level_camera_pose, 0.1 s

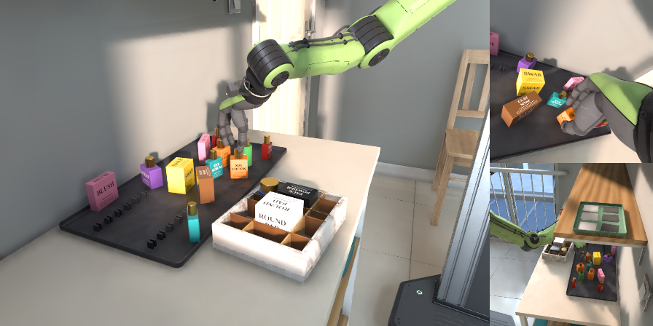R -28 297 767, -1 100 5, -56 -4 83, 32, tips 15 23 124, 24 70 125, 6 70 125, -10 40 66. Base. Camera 1189, -1 41 91, 100 1 0
R493574442499600505444496583032t500500500i500500500m500500500r500500500 B500500500

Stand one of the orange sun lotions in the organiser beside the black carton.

R493574441499600504444496583032i499500500m500499500 B482500470
